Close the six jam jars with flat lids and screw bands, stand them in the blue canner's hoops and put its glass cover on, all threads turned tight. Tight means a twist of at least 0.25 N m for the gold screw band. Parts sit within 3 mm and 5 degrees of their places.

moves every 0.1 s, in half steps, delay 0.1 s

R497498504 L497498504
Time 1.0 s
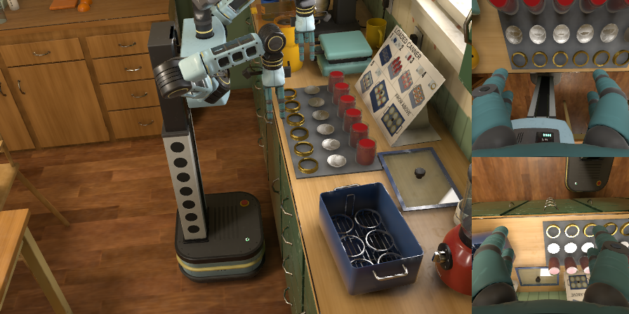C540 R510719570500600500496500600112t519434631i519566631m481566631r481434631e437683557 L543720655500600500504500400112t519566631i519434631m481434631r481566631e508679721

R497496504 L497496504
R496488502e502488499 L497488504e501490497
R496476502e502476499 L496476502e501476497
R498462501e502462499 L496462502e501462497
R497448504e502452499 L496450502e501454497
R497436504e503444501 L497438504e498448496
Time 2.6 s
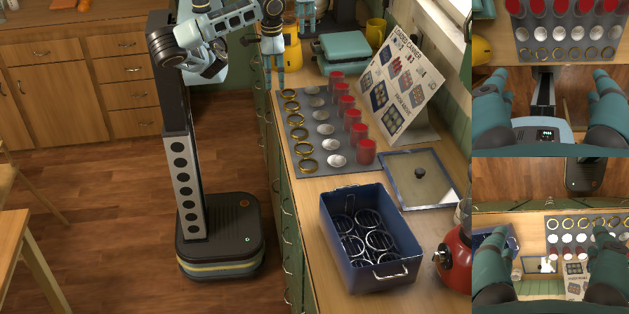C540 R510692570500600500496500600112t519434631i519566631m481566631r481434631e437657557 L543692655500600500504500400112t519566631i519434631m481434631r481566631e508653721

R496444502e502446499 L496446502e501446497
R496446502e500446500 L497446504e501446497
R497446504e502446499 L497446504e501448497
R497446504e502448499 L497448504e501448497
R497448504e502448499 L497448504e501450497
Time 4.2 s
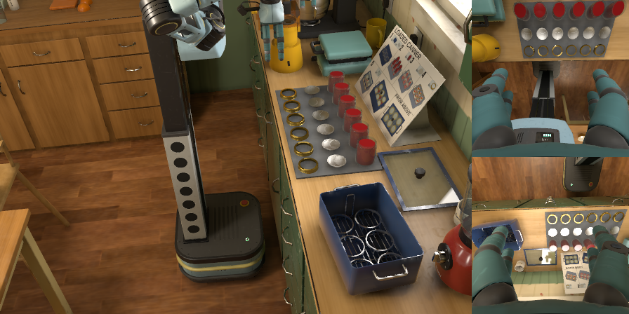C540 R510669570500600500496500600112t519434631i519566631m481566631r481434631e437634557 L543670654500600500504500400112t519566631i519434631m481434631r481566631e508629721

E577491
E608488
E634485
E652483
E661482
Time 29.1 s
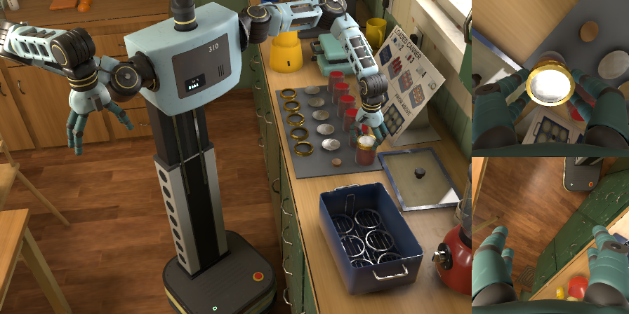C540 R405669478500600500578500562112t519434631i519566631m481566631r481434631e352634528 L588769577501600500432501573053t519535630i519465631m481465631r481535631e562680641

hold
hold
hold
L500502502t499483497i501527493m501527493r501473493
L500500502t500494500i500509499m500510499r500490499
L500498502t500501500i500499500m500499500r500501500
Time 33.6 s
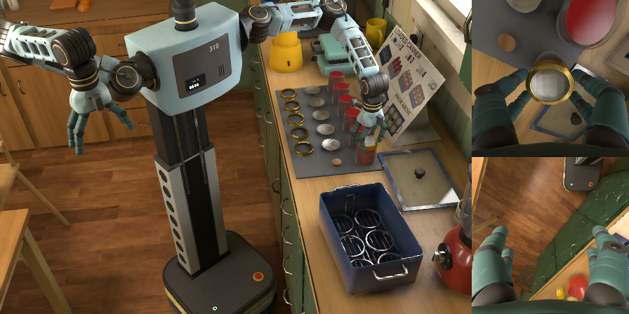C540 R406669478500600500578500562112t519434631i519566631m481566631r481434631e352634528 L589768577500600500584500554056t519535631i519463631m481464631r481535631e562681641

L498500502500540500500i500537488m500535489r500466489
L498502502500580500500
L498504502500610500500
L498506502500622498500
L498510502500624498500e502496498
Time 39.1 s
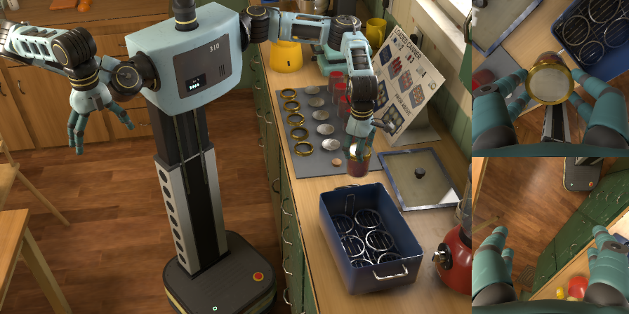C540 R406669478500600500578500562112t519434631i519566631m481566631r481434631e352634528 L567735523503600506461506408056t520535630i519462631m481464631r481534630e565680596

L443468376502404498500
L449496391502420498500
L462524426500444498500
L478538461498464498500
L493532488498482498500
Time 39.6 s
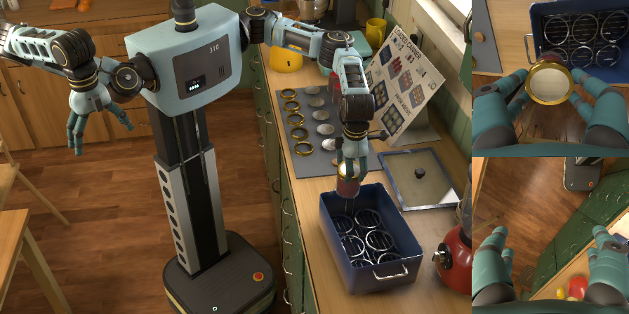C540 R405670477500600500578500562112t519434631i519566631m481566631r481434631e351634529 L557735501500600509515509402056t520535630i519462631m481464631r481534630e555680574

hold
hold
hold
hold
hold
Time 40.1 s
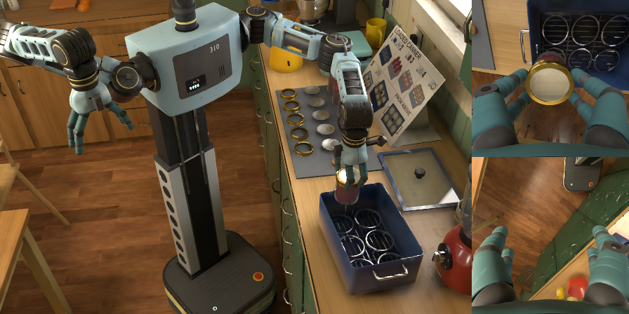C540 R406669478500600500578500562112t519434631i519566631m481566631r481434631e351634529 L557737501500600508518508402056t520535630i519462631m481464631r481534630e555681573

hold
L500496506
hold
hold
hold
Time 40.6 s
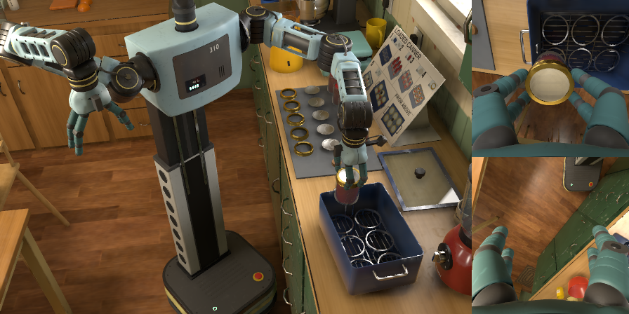C540 R406669477500600500578500562112t519434631i519566631m481566631r481434631e351634528 L557737501500600508518508402056t520535630i519462631m481464631r481534630e555681574

L500496504
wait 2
L488514497
L479536491
L479568491
L486588495
L496600500
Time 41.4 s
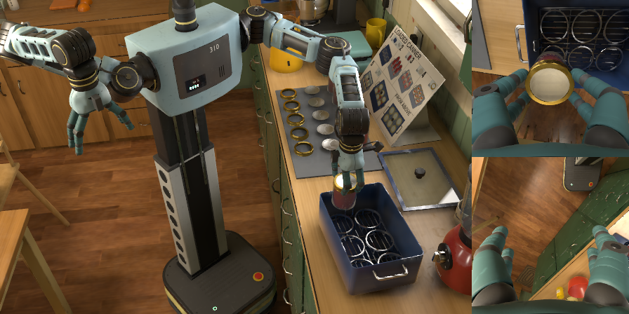C540 R406669477500600500578500562112t519434631i519566631m481566631r481434631e352634528 L554745500500600508518508402056t520535630i519462631m481464631r481534630e552685571

L500594504
L502576506498500500500
L500556504
L498540504
L498532504
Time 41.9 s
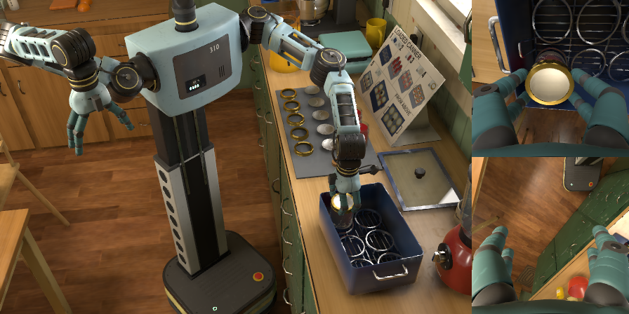C540 R406669477500600500578500562112t519434631i519566631m481566631r481434631e351634529 L554762499499600508518508402056t520535630i519462631m481464631r481534630e550691570

L498528504
L500524504
L500516504
hold
hold
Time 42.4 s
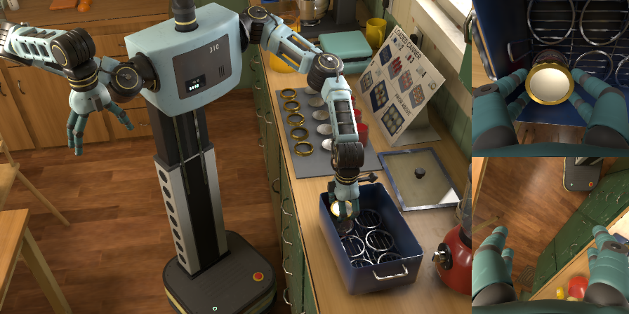C540 R406669477500600500578500562112t519434631i519566631m481566631r481434631e351634528 L554768499499600508518508402056t520535630i519462631m481464631r481534630e548694569

hold
hold
L500496502
hold
hold
hold
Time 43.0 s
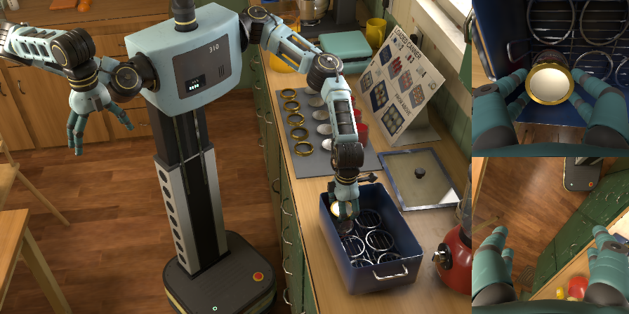C540 R406669477500600500578500562112t519434631i519566631m481566631r481434631e352634528 L554768499500600508518508402056t520535630i519462631m481464631r481534630e548694569

hold
L500496504
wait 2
Lt499478495i500535490m500533490r500468491
L500500504t499489498i500518497m500517497r500484497
L500502506502500500500t500501500i500499500m500499500r500501500
L502500508508500502500t500502500i500498500m500498500r500502500
L502498508514500505500t500502500i500498500m500498500r500502500
L502496508516500505500
L502496508516500503500
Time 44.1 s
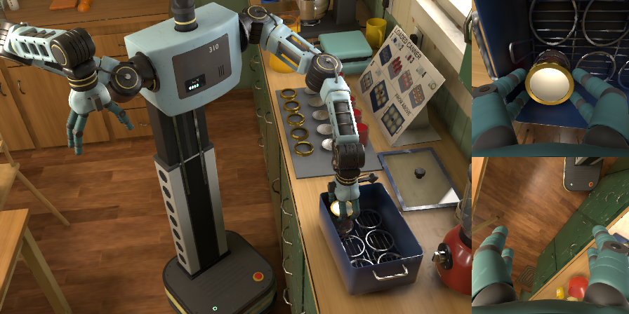C540 R405669478500600500578500562112t519434631i519566631m481566631r481434631e352634528 L554768500498599512518513402062t520537630i519459631m481461631r481537631e545694566

L500496508i500501500
L500492506i500502500
L500468506
L500440508
L503410518
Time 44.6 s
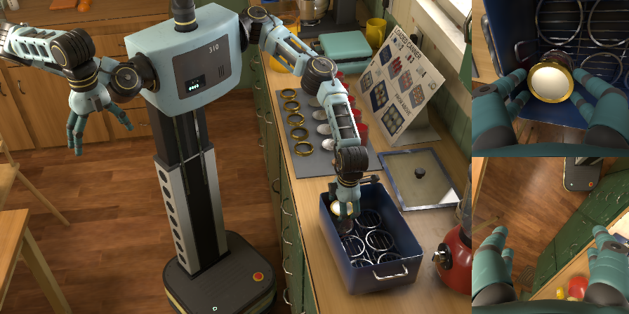C540 R405670477500600500578500562112t519434631i519566631m481566631r481434631e352634528 L554767501497598518518518403061t520538630i519461631m481461631r481538631e543693564

L506400538498502502500t500501500r500501500
L513430577496504502500t499501501
L519474615494506502500
L523516642492508502500
L523538650490508501500
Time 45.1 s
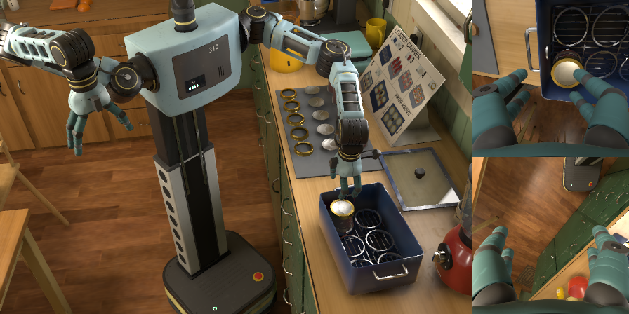C540 R405670477500600500578500562112t519434631i519566631m481566631r481434631e352634528 L556752513498599514515515402061t519539631i519461631m481461631r481538631e560688585

L523546650488510501500
L521550648488510501500
L521554648488510501500
L519558643490510499500
L518562633492508500500
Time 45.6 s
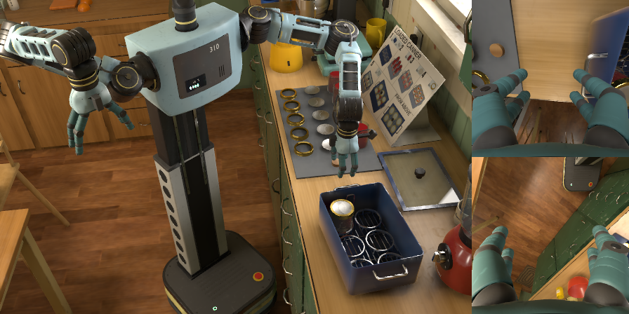C540 R406669478500600500578500562112t519434631i519566631m481566631r481434631e352634528 L561761541499600506509506401061t519539631i519461631m481461631r481538631e566689612

L515566615492506500500
L511564583494504500500
L507556551496504500500
L503536524
hold
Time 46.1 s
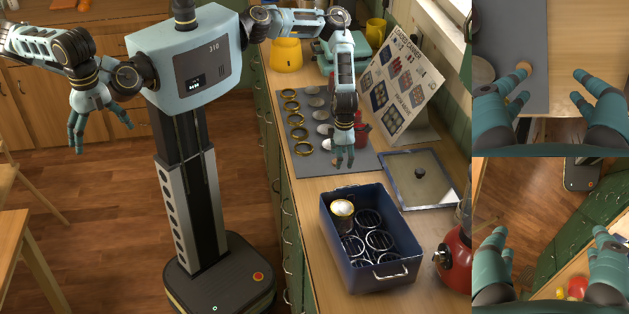C540 R406669478500600500578500562112t519434631i519566631m481566631r481434631e352634528 L565775563500600500504500400061t519539631i519461631m481461631r481538631e564688632

hold
hold
hold
hold
B497502500
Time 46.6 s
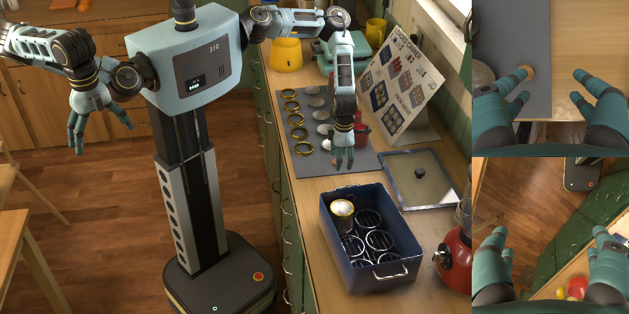C540 R406669478500600500578500562112t519434631i519566631m481566631r481434631e352634528 L564776564500600500504500400061t519539631i519461631m481461631r481538631e563688633

B487509501
B474518502
B463526502
B456530503
B455531503
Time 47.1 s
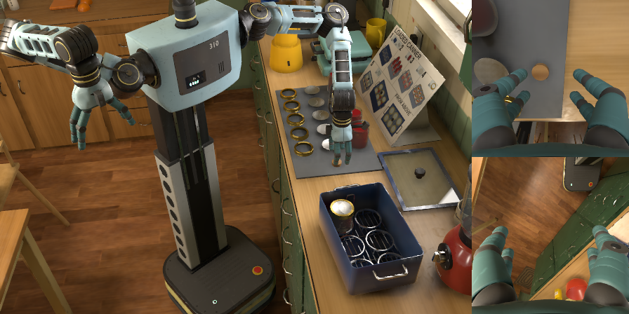C540 R405670487500600501578499562112t519434631i519566631m481566631r481434631e351634540 L564776574500600501504501400061t519539631i519461631m481461631r481538631e562687645

B459529503
B468522502
B481513501
hold
hold
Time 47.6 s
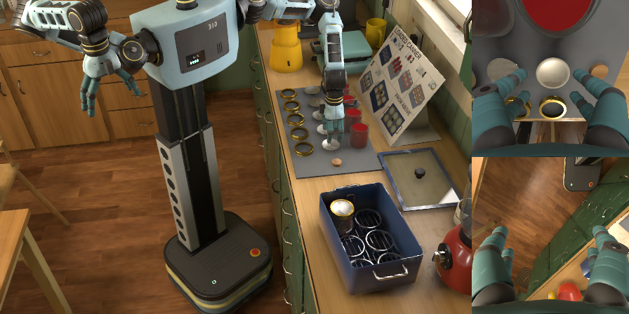C540 R405669513500600500578500563112t519434631i519566631m481566631r481434631e350634561 L562776601500600499505499400061t519539631i519461631m481461631r481538631e561688668

hold
hold
hold
hold
hold
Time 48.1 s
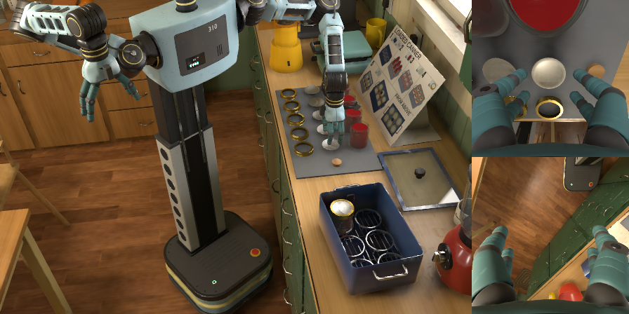C540 R405670510500600500578500563112t519434631i519566631m481566631r481434631e350634561 L563776598500600500505500400061t519539631i519461631m481461631r481538631e561688668

hold
hold
hold
hold
hold
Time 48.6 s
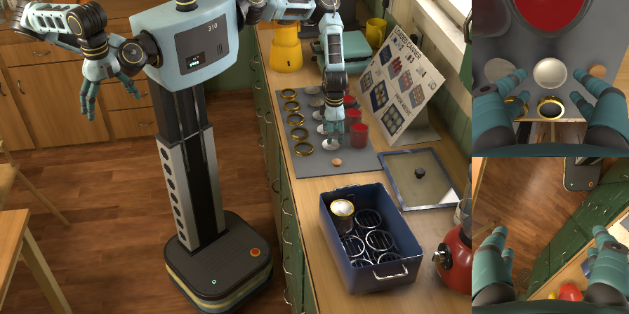C540 R405669510500600500578500563112t519434631i519566631m481566631r481434631e350634561 L563776599500600500505500400061t519539631i519461631m481461631r481538631e561688668

L498516504t500505500i500496500m500496500r500505500
L496534502i500495500m500495500r500506500
L496546502t500505500
L496546502
L496538502
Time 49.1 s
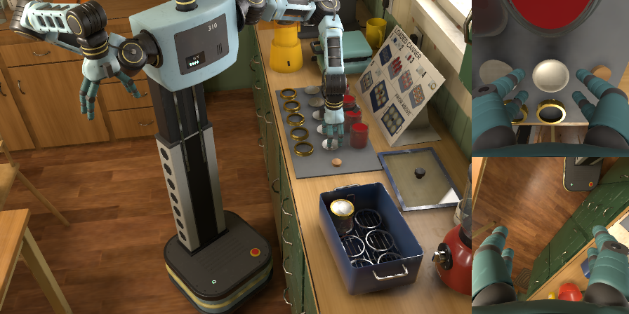C540 R405669511500600500578500563112t519434631i519566631m481566631r481434631e350634561 L562782599500600500505500400070t519544631i519457631m481457631r481543631e561690666

L496532502
L498520502
hold
hold
hold
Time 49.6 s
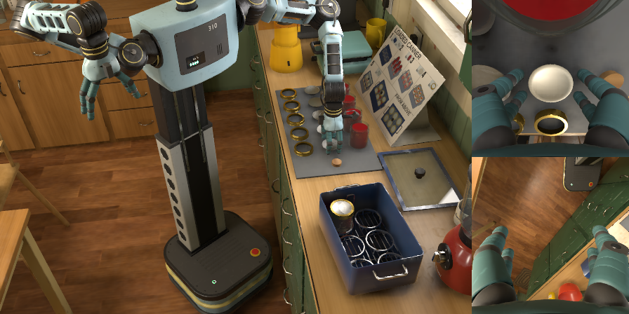C540 R405669511500600500578500563112t519434631i519566631m481566631r481434631e350634561 L562787599500600500505500400071t519544631i519456631m481456631r481544631e560692664

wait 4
L498500500
hold
hold
hold
L500498502t500494500i500507500m500506500r500493500
Lt500488500i500513500m500512500r500487500
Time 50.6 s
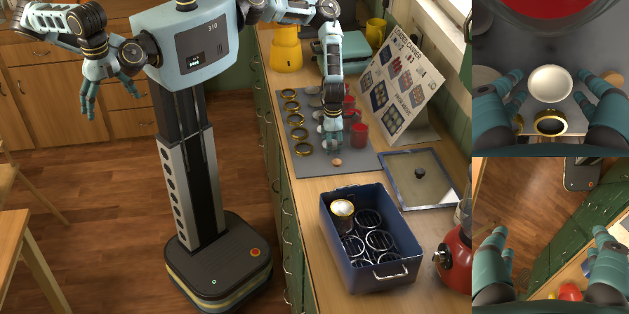C540 R405669511500600500578500563112t519434631i519566631m481566631r481434631e350634561 L562787599500600500505500400071t519544631i519457631m481456631r481544631e560692664

Lt500488500m500512500r500487500
Lt500498500i500504500m500504500r500496500
Lt500498500i500505500m500505500r500495500
hold
L500494500
L498470502
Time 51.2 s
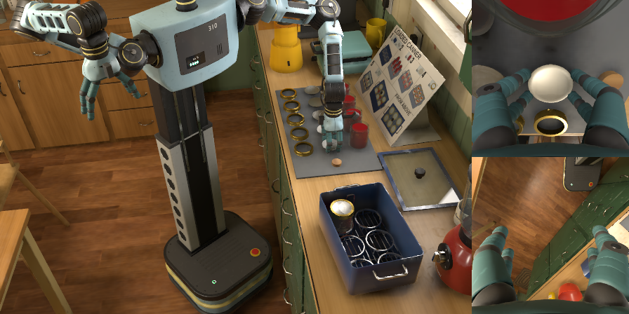C540 R405669511500600500578500563112t519434631i519566631m481566631r481434631e350634561 L562787599500600500505500400052t519535631i519466631m481466631r481534631e560692664

L498438502
L498398502500496500500
L504374502500488500500
L526384504500454500500
L552414506500416502500
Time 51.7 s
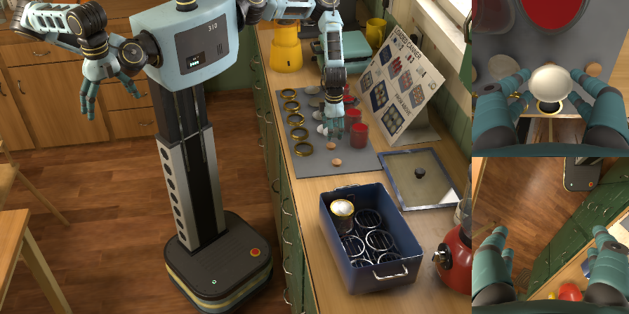C540 R405669511500600500578500563112t519434631i519566631m481566631r481434631e350634561 L562770599501600499509499400052t519534631i519466631m481466631r481534631e560687669

L570454505500388502500
L580484506500378502500
L580502506500380500500
L580508506500388500500
L570508507500410500500e505502484
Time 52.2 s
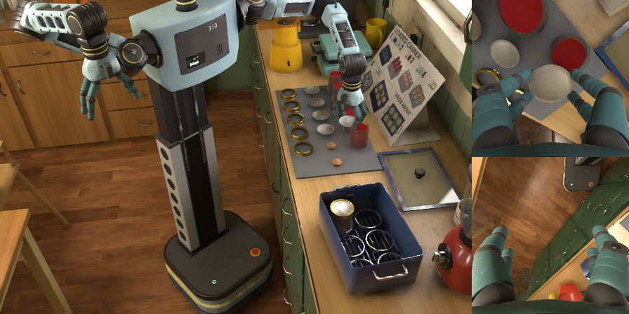C540 R405669511500600500578500563112t519434631i519566631m481566631r481434631e350634561 L578763600500600500578500437052t519534631i519466631m481466631r481534631e560684671

L558506506500434500500e505500484
L536504505500462498500
hold
hold
hold
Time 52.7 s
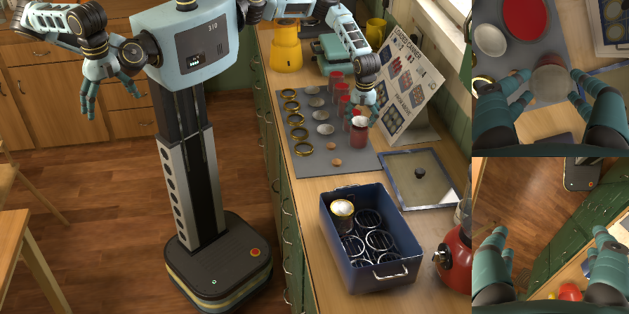C540 R405669511500600500578500563112t519434631i519566631m481566631r481434631e350634561 L587764600500600500596500471052t519534631i519466631m481466631r481534631e561684668

hold
L496510500
L496520500
L496524500
L496520500
hold
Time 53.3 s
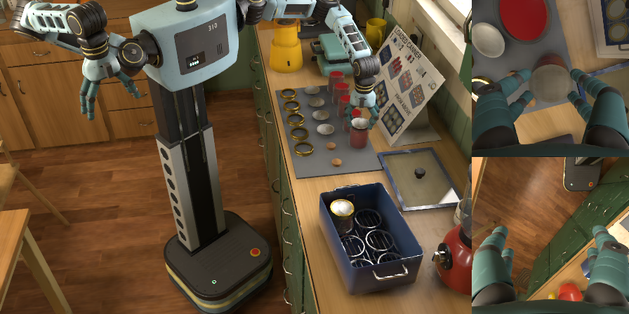C540 R405669511500600500578500563112t519434631i519566631m481566631r481434631e350634561 L587767600500600500596500471052t519534631i519466631m481466631r481534631e561685668

L498506502
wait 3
Li500503500m500503500r500496500
Lt500499500i500501500m500501500r500499500
Lt500501500i500499500m500499500r500501500
Lt500504500i500497500m500497500r500503500
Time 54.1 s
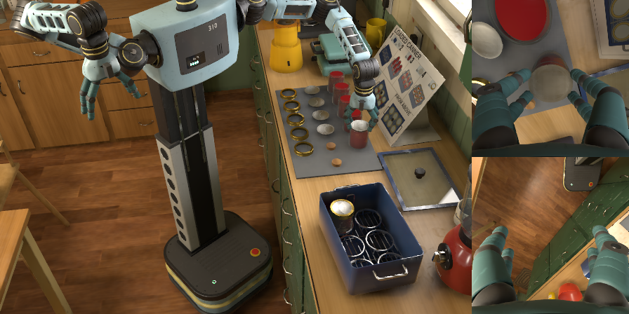C540 R405669511500600500578500563112t519434631i519566631m481566631r481434631e350634561 L587769600500600500596500471053t519535631i519466631m481466631r481535631e561686667

Lt500506500i500495500m500495500r500505500
L498498502t500512500i500488500m500488500r500512500
Lt500509500m500490500r500510500
Li500492500r500507500
Lt500501500
Li500499500
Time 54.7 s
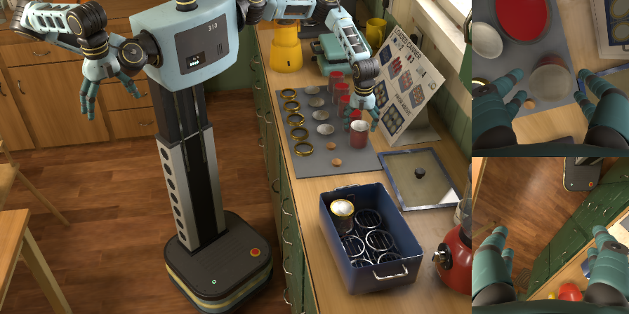C540 R405669511500600500578500563112t519434631i519566631m481566631r481434631e350634561 L587768600500600500596500471075t519546631i519455631m481455631r481545631e561686667

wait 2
L498494500
L492470499
L480448501500498500500
L440446498500494500500
L396460496500492500500
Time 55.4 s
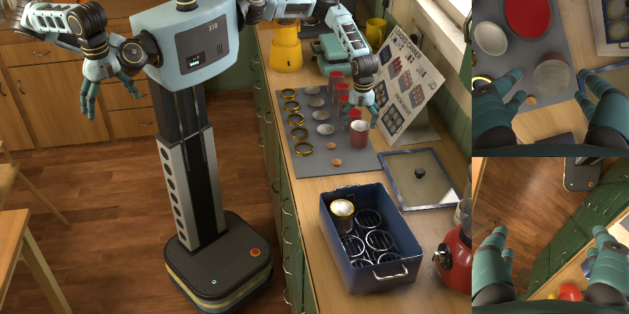C540 R405669511500600500578500563112t519434631i519566631m481566631r481434631e350634561 L585763600500600500596499471076t519546631i519454631m481454631r481546631e561685668

L360484492500488500500
L346504493502486502500
L342522492502484502500
L346536493500486502500
L362556492500486502500
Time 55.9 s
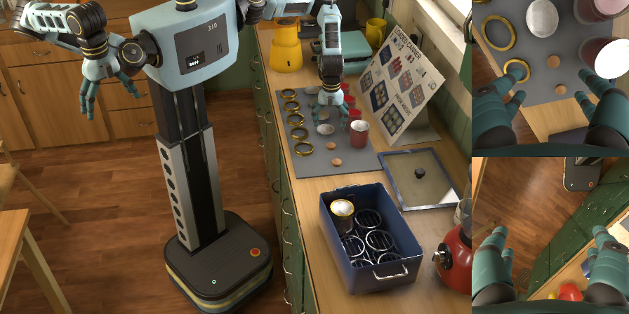C540 R405669511500600500578500563112t519434631i519566631m481566631r481434631e350634561 L556762598501600500598499480076t519546631i519454631m481454631r481546631e560684672

L384570495500488504500e503542458
L422572496e503536462
L456562501500496502500
L482540503
L492520503
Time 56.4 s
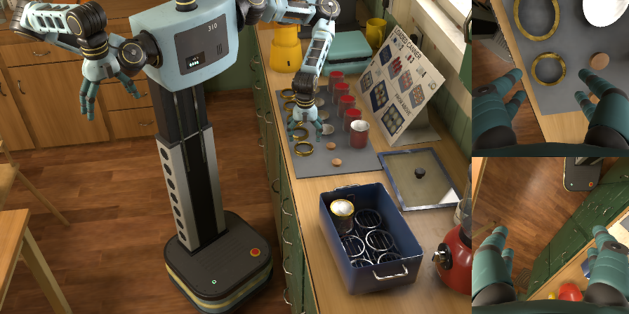C540 R405669511500600500578500563112t519434631i519566631m481566631r481434631e350634561 L537776597500600501599500487076t519546631i519454631m481454631r481546631e561692664

hold
hold
hold
hold
L502516502
L502534502498498500500
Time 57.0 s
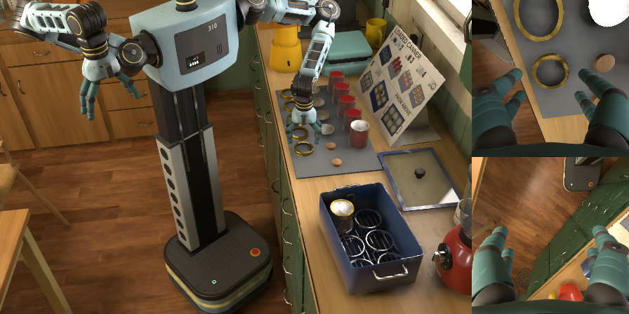C540 R405669511500600500578500563112t519434631i519566631m481566631r481434631e350634561 L537777597500600501599500487076t519546631i519454631m481454631r481546631e560693663

L502546502
L500546502
L500542502
L500534502
L498522504
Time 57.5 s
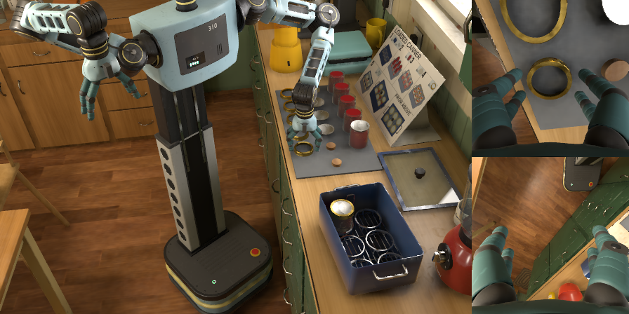C540 R405669511500600500578500563112t519434631i519566631m481566631r481434631e350634561 L537786597500600500599500488076t519546631i519454631m481454631r481546631e560696662

hold
hold
hold
Lt500495500i500505500m500505500r500495500
Lt500489500i500511500m500511500r500488500
Lt500489500m500511500
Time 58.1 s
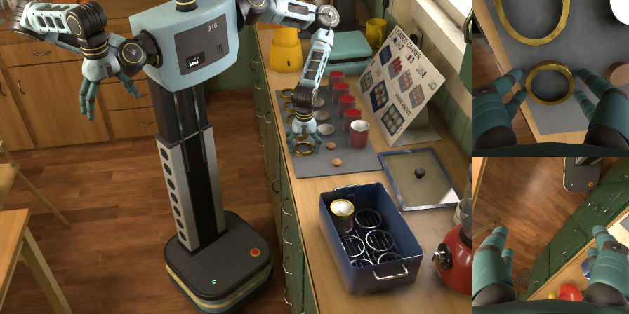C540 R405669511500600500578500563112t519434631i519566631m481566631r481434631e350634561 L537788597500600500599500488072t519544631i519456631m481456631r481544631e559698661

Lt500489500i500511500m500511500r500489500
Lt500498499i500504499m500504499r500496499
Lt500490498i500517497m500518497r500483497
Lt500481495i500531492m500531492r500470492
Lt500476494i500537489m500537489r500464489
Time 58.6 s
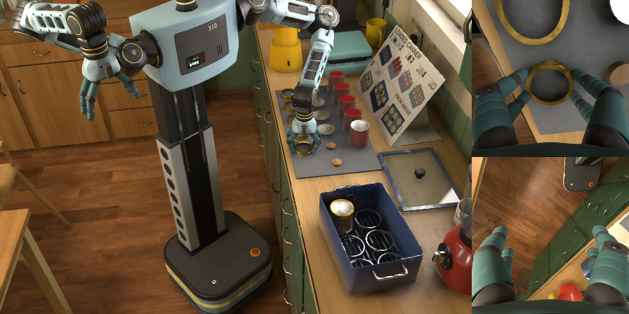C540 R405669511500600500578500563112t519434631i519566631m481566631r481434631e350634561 L537788597500600500599500488057t519536631i519463631m481463631r481536631e559698661

L500496502
L506476502500498500500
L516452501500494500500t499478495
L540428503500486500500
L568418505500480500500
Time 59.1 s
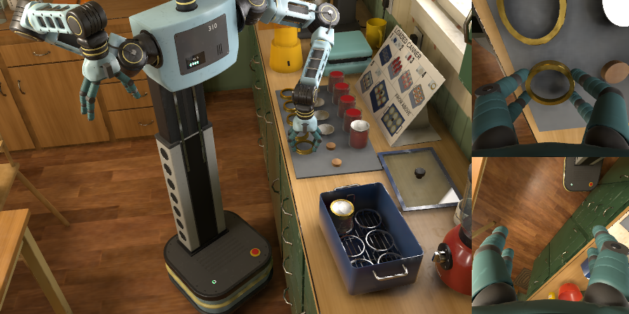C540 R405669511500600500578500563112t519434631i519566631m481566631r481434631e350634561 L538785597500600500599500489054t520534630i519464631m481464631r481535631e560696662

L592416507500472500500
L608420510500468500500
L618424509500462500500
L622426509500462500500
L622432509500462500500
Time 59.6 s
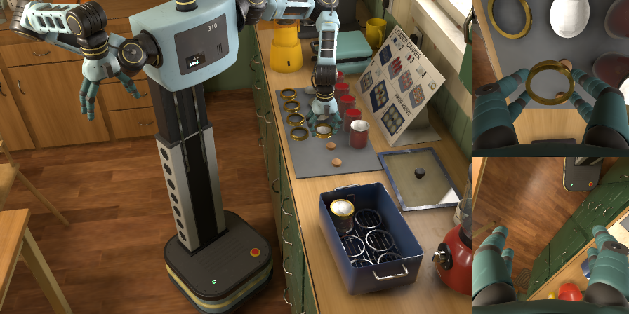C540 R405669511500600500578500563112t519434631i519566631m481566631r481434631e350634561 L557768598500600500600500509054t519534630i519464631m481464631r481535631e560687670

L622440509500464500500
L616466508500468500500
L602494509502474498500
L570520507502482498500
L540534505500488498500
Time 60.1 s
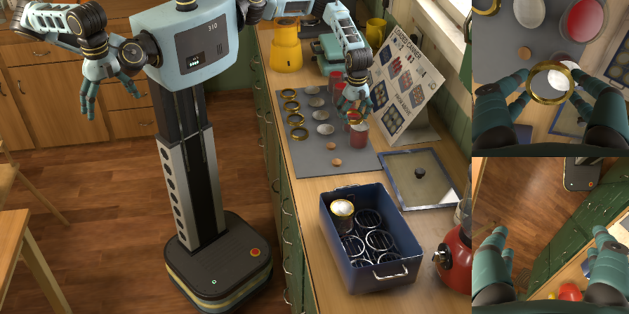C540 R405669511500600500578500563112t519434631i519566631m481566631r481434631e350634561 L584759600499600500594501535054t519534630i519464631m481464631r481535631e561684670

L514528503
L502516502
hold
L498500502500500498500
hold
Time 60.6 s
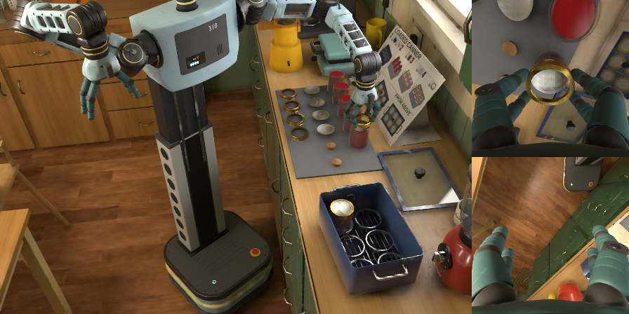C540 R405669511500600500578500563112t519434631i519566631m481566631r481434631e350634561 L587763600499600500592501539054t519534630i519464631m481464631r481535631e561685669

hold
L498502502
L496506502
L496512502
L498516502
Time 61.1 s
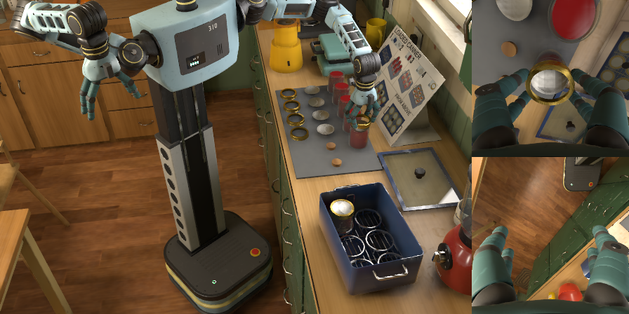C540 R405669511500600500578500563112t519434631i519566631m481566631r481434631e350634561 L587764600500600500592500539054t519534630i519464631m481464631r481535631e561686669

L498518502
L498520500
L498518500
L498516502
L498512502500522498500
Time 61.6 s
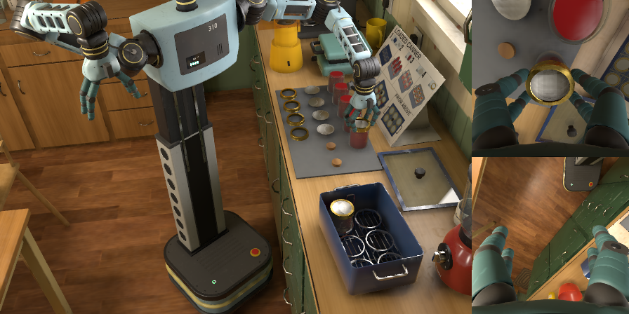C540 R405669511500600500578500563112t519434631i519566631m481566631r481434631e350634561 L587768600500600500592500539054t519534630i519464631m481464631r481535631e561687668

L498510502500564498500
L500510502502602500500
L500508502502622500500
L500508502502630500500
L500508502500632498500
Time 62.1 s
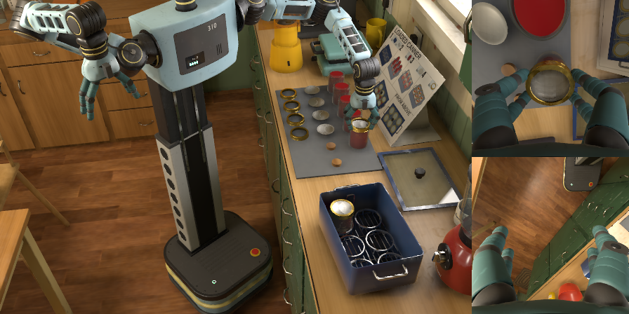C540 R405669511500600500578500563112t519434631i519566631m481566631r481434631e350634561 L587768600500600500599500484054t519534630i519465631m481464631r481535631e561687667

L500508502500632498500
L500508502500632498500
L500506502500630500500
L500506502500632500500
L500508504500632498500
